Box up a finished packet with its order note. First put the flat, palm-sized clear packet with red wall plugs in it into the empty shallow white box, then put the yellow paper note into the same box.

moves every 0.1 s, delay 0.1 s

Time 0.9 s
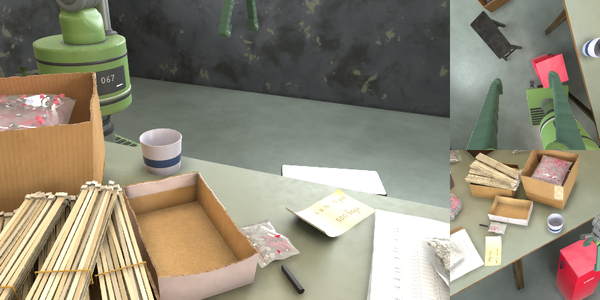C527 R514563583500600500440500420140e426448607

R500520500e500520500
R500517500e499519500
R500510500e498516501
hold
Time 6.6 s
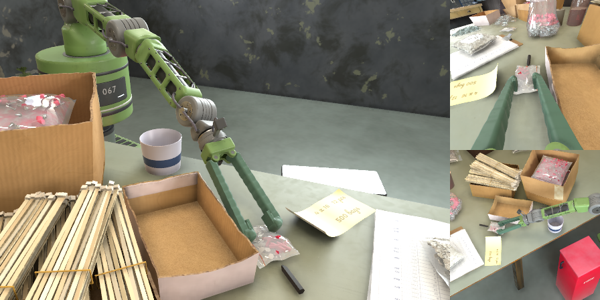C527 R524631409546553429416501446046e431557540

hold
R499508500500501501500
hold
hold
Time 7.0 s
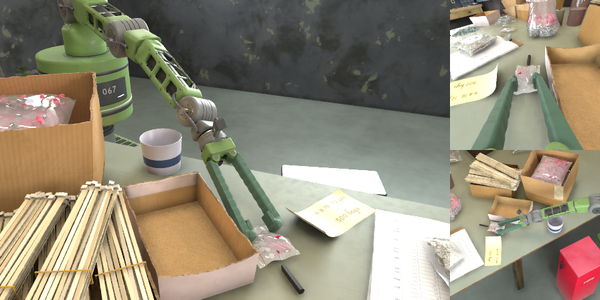C527 R524632409546553429416500446046e431558540

hold
hold
R498505501501500501490
R498502501501500501490
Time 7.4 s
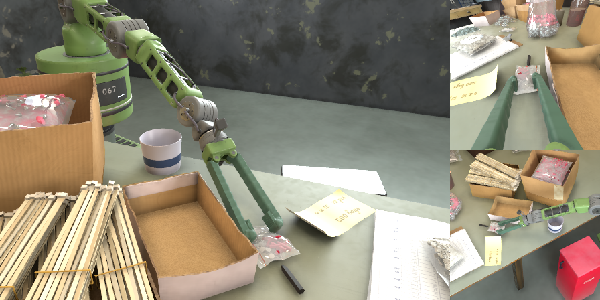C527 R525631409546553429416500446046e431558540

R498502500500500501490
hold
R499502500500500500490
R499502500501500500490
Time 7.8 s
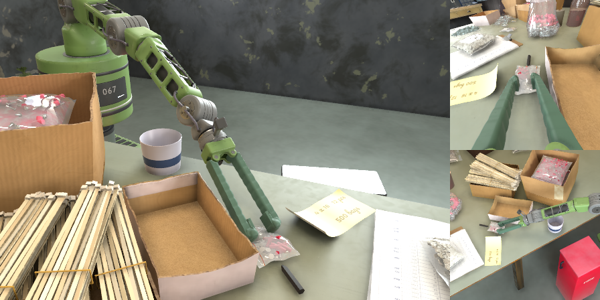C527 R524631409546553429416500446035e431555540

R499503500501500500490
R499503500500500501490
R499503500500501501490
R499503500500501500490
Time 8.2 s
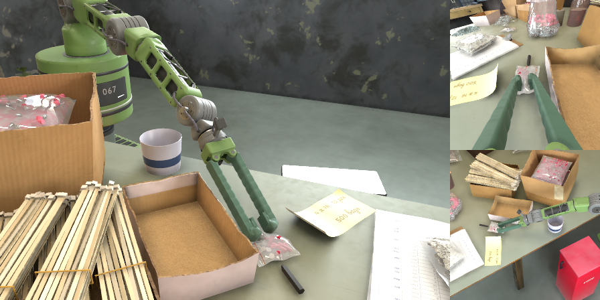C527 R524631409546553429416500446017e431556540

R499503500500500500493
R499503500501500501494
hold
hold
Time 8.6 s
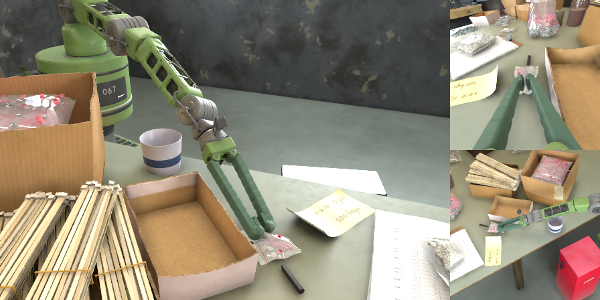C527 R524631409546553429416500446004e431556540

R498503500500500500500
hold
R498501501501500501500
R497490502502500502500
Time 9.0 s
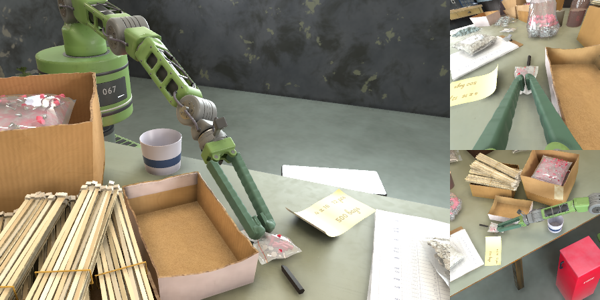C527 R524631409546553429416500446003e431556540

R497477503503500502500
R496462505504500503500
R496457507506500504500
R496455507506501504500
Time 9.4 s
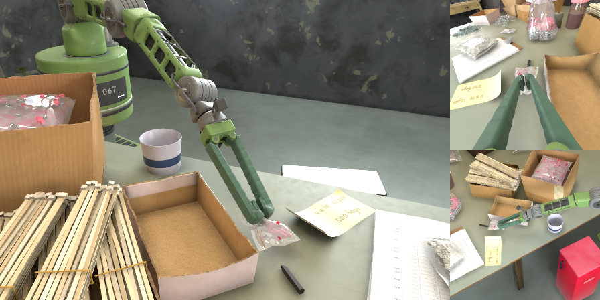C527 R523619410544558431416500446002e431543540

R494456506506501504500
R490456504506501504500
R482459500506501504500
R471467494506503503500
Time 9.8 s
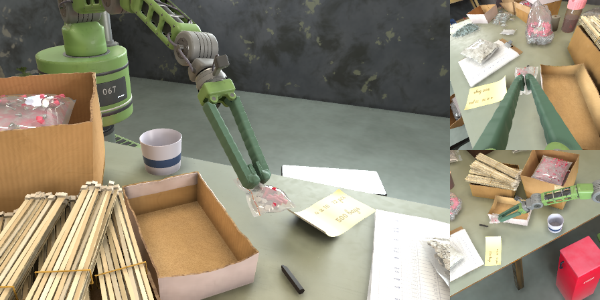C527 R519600412540566436415500447002e430527541

R462477489506505503500
R456488486505505503500
R455496485504505502500
R454501485504506502500
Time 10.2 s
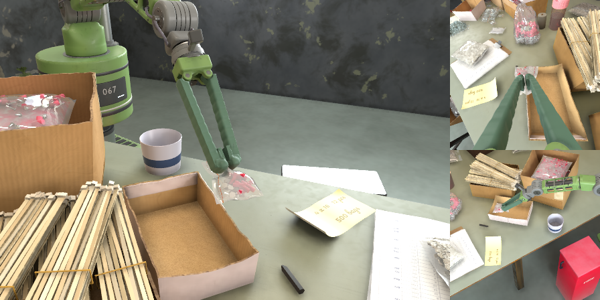C527 R502591407533572439412500453002e424519538

R458503486504506502500
R467504489503504502500
R477503492502503502500
R489501496
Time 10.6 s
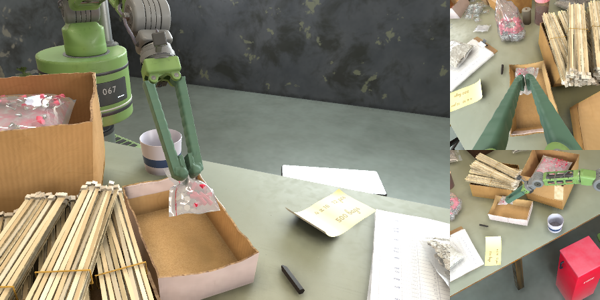C527 R485592402527576441409500459002e417517535

hold
hold
R500500500
hold
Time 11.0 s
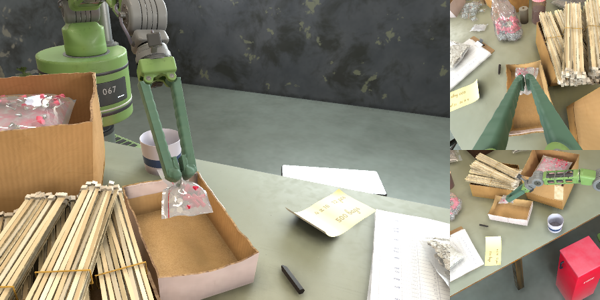C527 R484592401526577441408500460002e416518534

hold
hold
hold
hold
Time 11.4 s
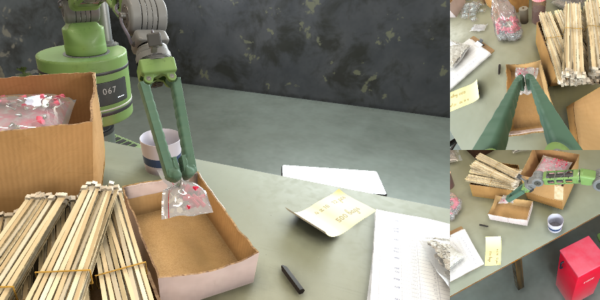C527 R484592401526577441408500460002e416518534

hold
hold
hold
hold
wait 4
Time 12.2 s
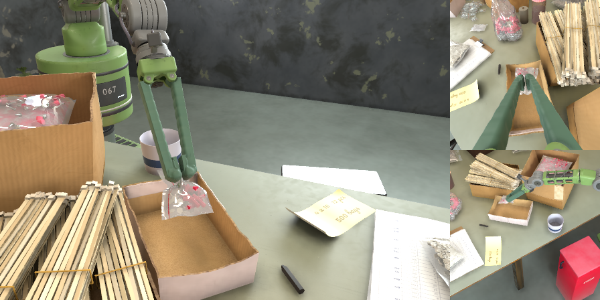C527 R484592401526577441408500460002e416518534

hold
hold
hold
hold
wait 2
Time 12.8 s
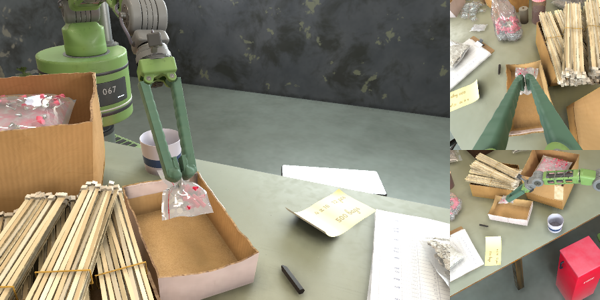C527 R484592401526577441408500460002e416518534

hold
hold
hold
hold
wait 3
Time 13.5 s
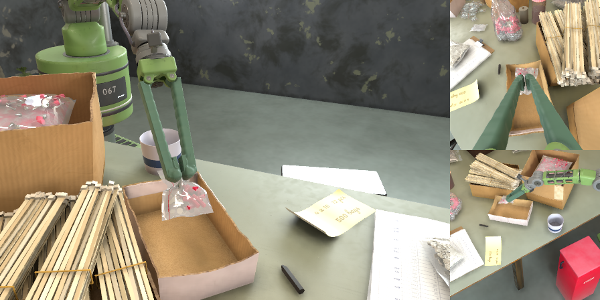C527 R484592401526577441408500460001e416518534

hold
hold
hold
hold
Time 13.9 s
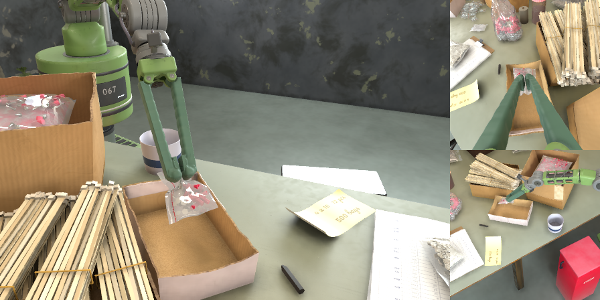C527 R484592401526577441408500460001e416518534

hold
hold
hold
hold
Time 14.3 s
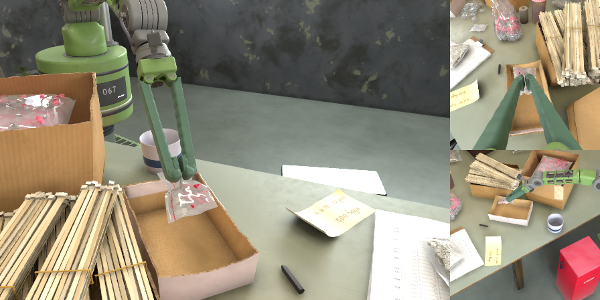C527 R484592401526577441408500460001e416518534

hold
hold
hold
hold
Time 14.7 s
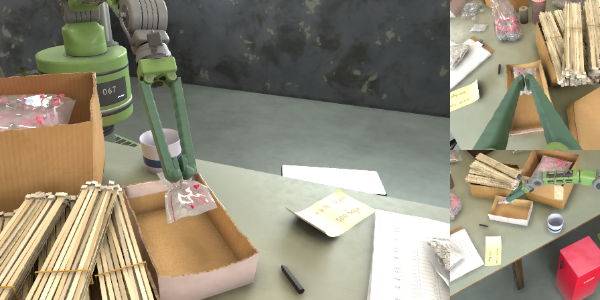C527 R484592401526577441408500460001e416518534

hold
hold
hold
hold
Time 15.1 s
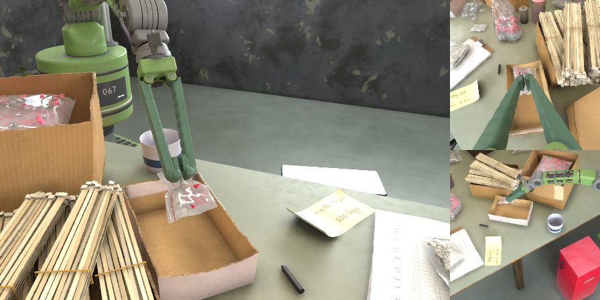C527 R484592401526577441408500460001e416518534

hold
hold
hold
hold
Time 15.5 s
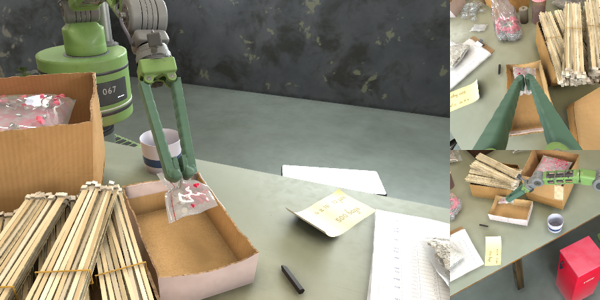C527 R484592401526577441408500460001e416518534

hold
hold
hold
hold
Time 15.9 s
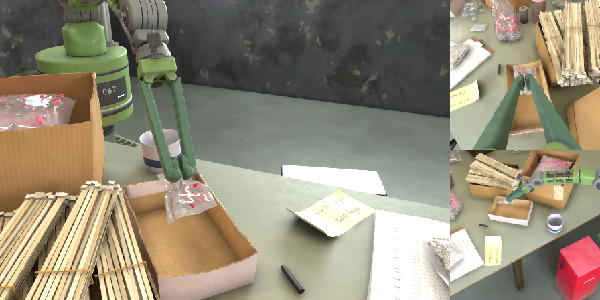C527 R484592401526577441408500460001e416518534

hold
hold
R502512499499500499500
R503525498498499499500
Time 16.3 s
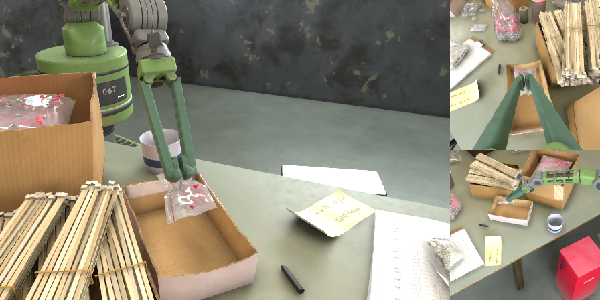C527 R484593401526576441408500460001e416518534

R505537497497499499500
R506541496496499498500
R506543497496499498500
R504541498496499498500
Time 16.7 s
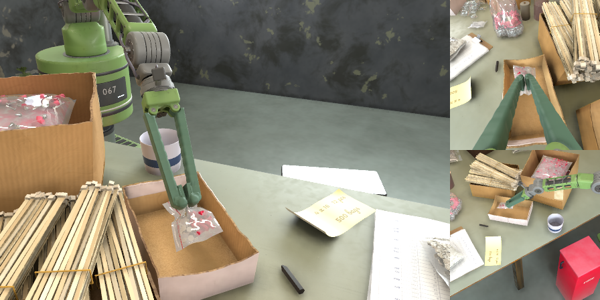C527 R486609400528573438409500459001e417524533

R503536498496499498500
R502531499497499499532
R501525500498500499500
R501519500498500499500
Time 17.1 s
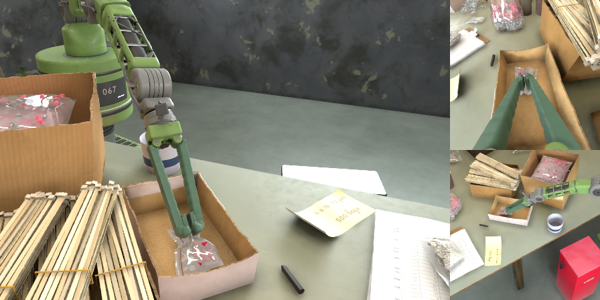C527 R487625399530569435409500458001e418532532

R500511500
hold
hold
hold
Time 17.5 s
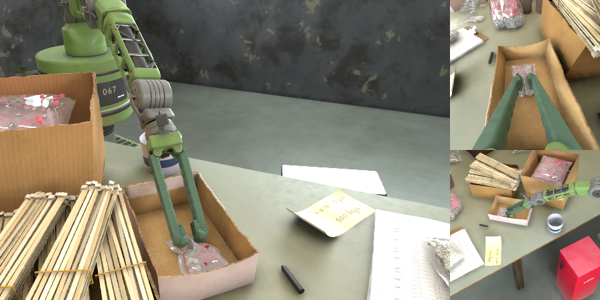C527 R487629399531568434409500458020e418535532

hold
R500500500
hold
hold
hold
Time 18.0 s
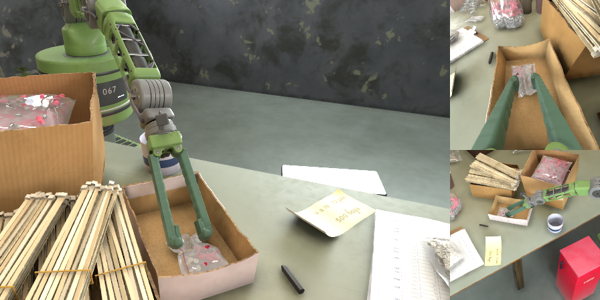C527 R487629399531568434409500458038e418535532

R499488502501500500500
R498474504502500501500
R499461506504500501500
R502458509505500501500
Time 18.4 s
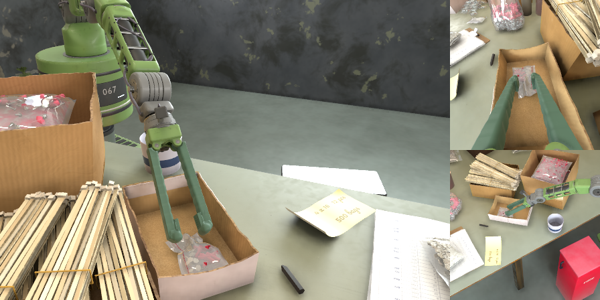C527 R487623400531569435409500458038e418530532

R513461514505500500500
R526468521506500498500
R537482524505500495500
R542494525504499493500
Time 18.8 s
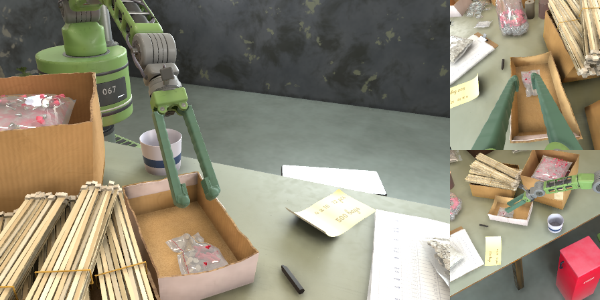C527 R493606406531574440410504458038e420519535

R545499525504499493500
R545501525504499493500
R544507523503499492500
R542512520501500492500
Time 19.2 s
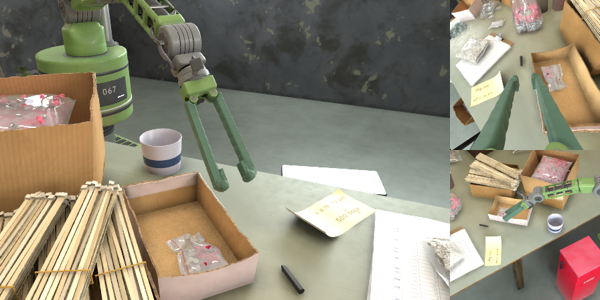C527 R512605417539574445411516458038e426520539

R539518516499500492500
R535521513498499493500
R525520509498499494500
R518515506498499495500
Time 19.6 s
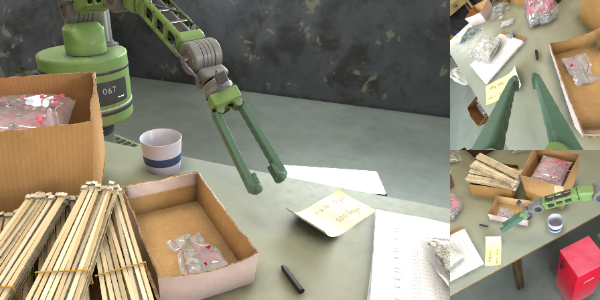C527 R529612425547569445413525457038e432527542

R509508503
hold
R501500500
R500500500
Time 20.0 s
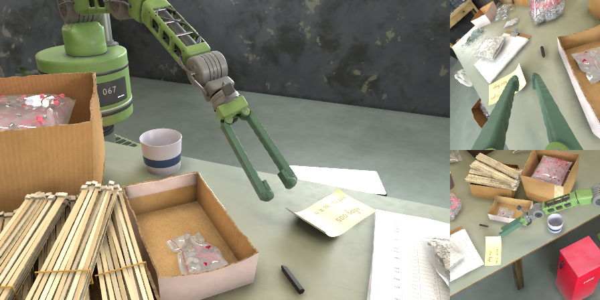C527 R534616426550566444415528456038e434530543

R501501499
R504506497498500498500
R508512495496500496500
R510515493495500496500
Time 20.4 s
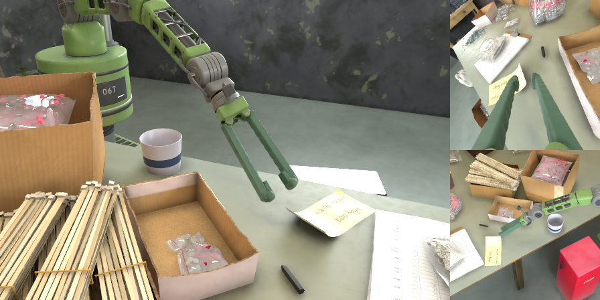C527 R535617426551565443415529456038e434532543

R510515493495500496500
R511515493495500495500
R511515493494500495500
R510513494495500496500
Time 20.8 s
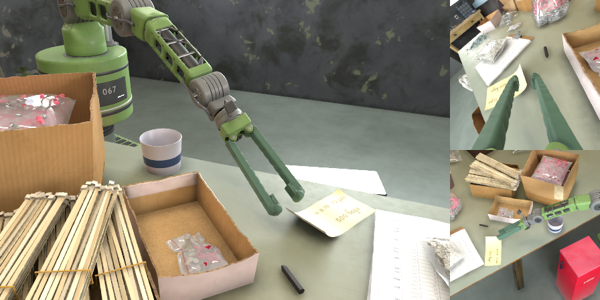C527 R539624423555557439417531454038e435544543

R508510495496500496500
R504505497
R502502499
hold
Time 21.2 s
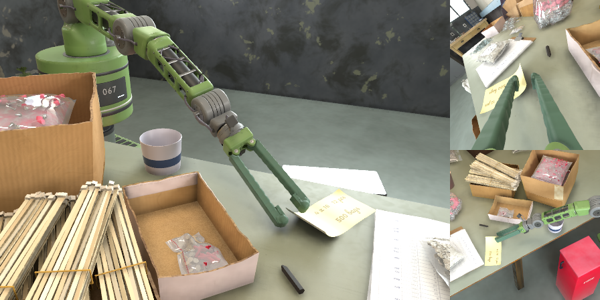C527 R542629421558551436418532452038e435556544

R500501500500500500462
hold
hold
hold
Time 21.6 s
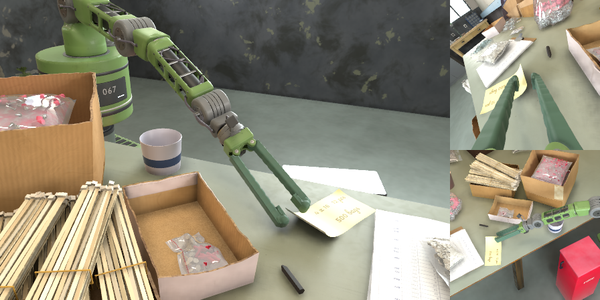C527 R542629421558551436418532452038e435557544

hold
hold
hold
hold
hold
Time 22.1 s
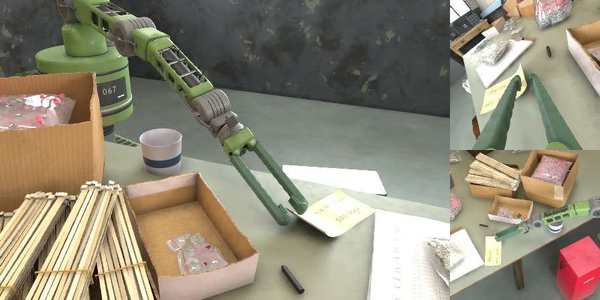C527 R542629421558551436418532452019e435557544

hold
hold
hold
hold
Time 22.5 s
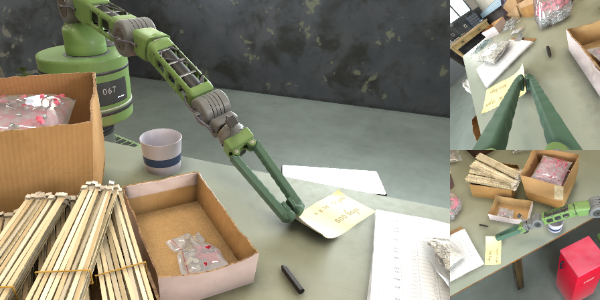C527 R542629421558551436418532452001e435557544

hold
hold
hold
hold
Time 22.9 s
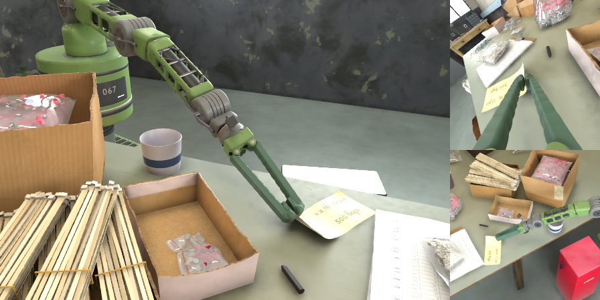C527 R542629421558551436418532452001e435557544

hold
R498494501502502500500
R496487503504504500500
R494482504506504500500
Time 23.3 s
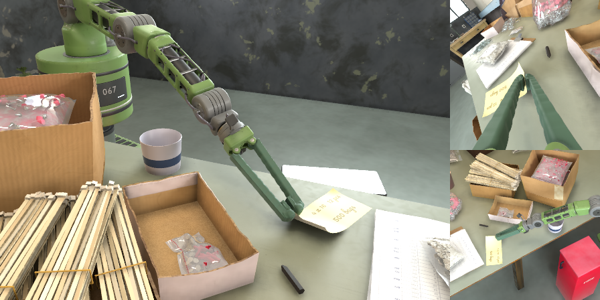C527 R542627421556552436418533454001e435555544

R492481504507505500500
R490479503508507500500
R491477505508508500500
R489479504508509499500
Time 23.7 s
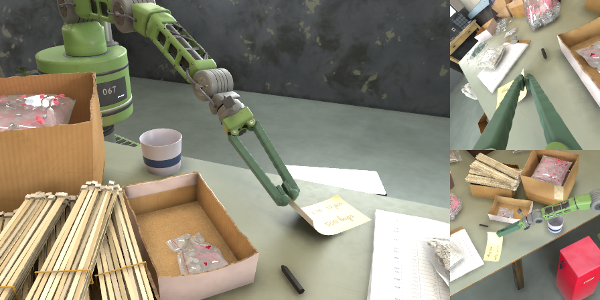C527 R539618423551558437414538465001e436540544

R488482504508510498500
R488486504507511497500
R489488503506512497500
R489490503506513496500
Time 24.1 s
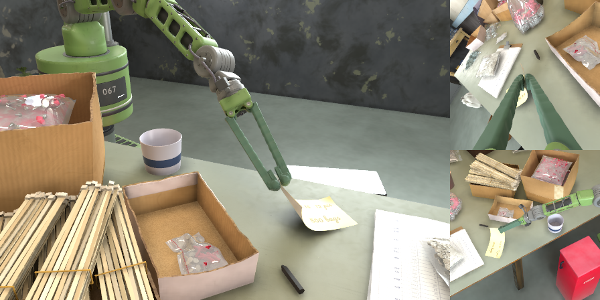C527 R533611425544563436412544483001e436528545

R488491504507513496500
R488490504506513496500
R488491504506513496500
R489490503505513495500
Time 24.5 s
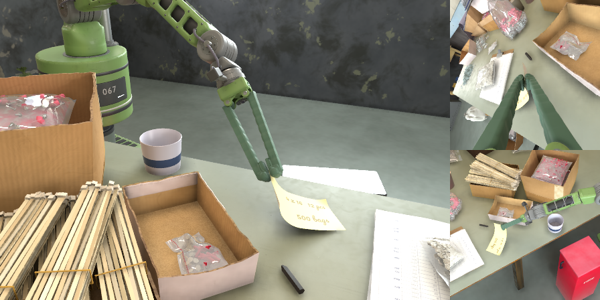C527 R528606426535566434414551505001e437521548

R488490503505513495500
R488490503505512496500
R488491504505512496500
R488491504505513495500
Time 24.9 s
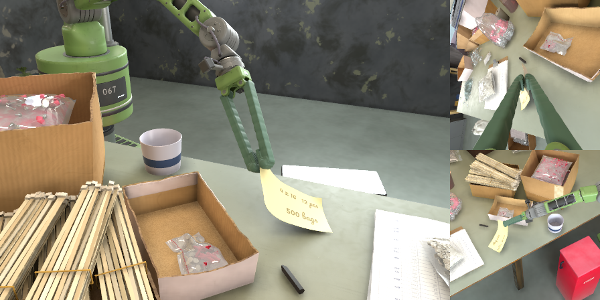C527 R523602427528569433421556525001e437516549

R489490503505513495500
R492493503504510497500
R494495502502507498500
R497497501501504499500
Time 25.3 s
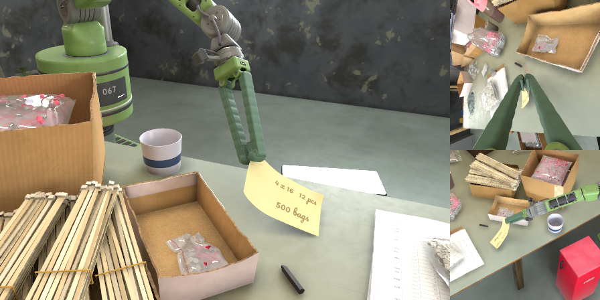C527 R519598429521572434430559541001e437513551

hold
R500501500
hold
hold
